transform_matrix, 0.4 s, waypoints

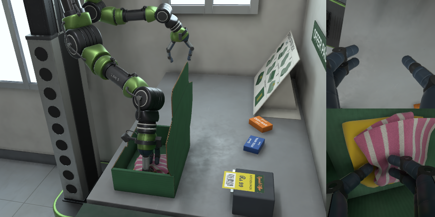R 451 -463 44, 0 22 -98, -1 98 22, 24, tips 0 -21 145, 12 20 146, -12 20 146. L 396 251 159, 1 -3 -100, 95 31 0, 71, tips 0 45 146, 12 -43 146, -12 -43 147. Base. Camera 742 -1300 724, -24 85 -47, 97 25 -5
right matrix: -1.000 -0.009 -0.001 0.451 -0.009 0.976 0.218 -0.463 -0.001 0.218 -0.976 0.044; gripper: 0.024; thumb: 0.000 -0.021 0.145; index: 0.012 0.020 0.146; middle: -0.012 0.020 0.146
left matrix: -0.308 0.951 0.012 0.396 0.951 0.309 -0.025 0.251 -0.028 0.003 -1.000 0.159; gripper: 0.071; thumb: 0.000 0.045 0.146; index: 0.012 -0.043 0.146; middle: -0.012 -0.043 0.147
base: 0.000 0.000 0.000

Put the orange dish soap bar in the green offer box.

right matrix: -1.000 -0.018 -0.001 0.448 -0.018 1.000 0.025 -0.436 0.000 0.025 -1.000 0.128; gripper: 0.027; thumb: 0.000 -0.022 0.145; index: 0.012 0.021 0.147; middle: -0.012 0.021 0.147
left matrix: -0.398 0.917 0.036 0.404 0.913 0.400 -0.076 0.232 -0.084 0.002 -0.996 0.154; gripper: 0.072; index: 0.012 -0.044 0.146; middle: -0.012 -0.044 0.147
